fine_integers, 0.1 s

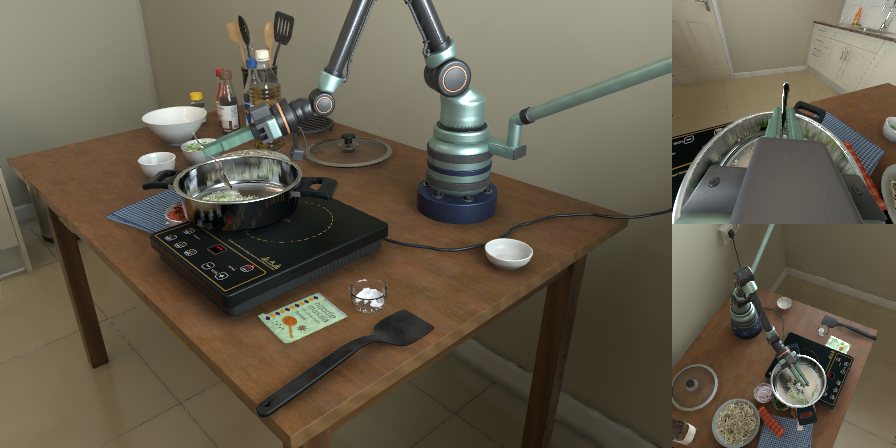R 465 -233 194, 85 -43 -31, -45 -89 -1, 7. Camera 948 721 556, -57 -69 -45, -76 65 -3
46495,-23257,19403,22799,-5464,16625,659

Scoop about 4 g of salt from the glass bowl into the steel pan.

46487,-23261,19402,22808,-5451,16628,0
